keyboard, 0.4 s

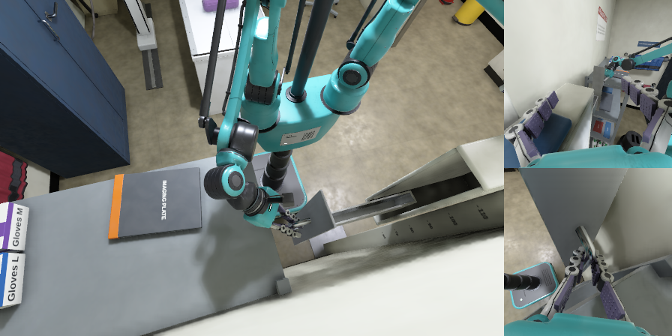R 131 628 97, 68 69 -25, -34 0 -94, 12. L 560 376 284, -82 7 -56, -56 -26 79, 116. Camera 626, 3 92 39, 100 -3 0

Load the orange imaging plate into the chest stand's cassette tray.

R> z24
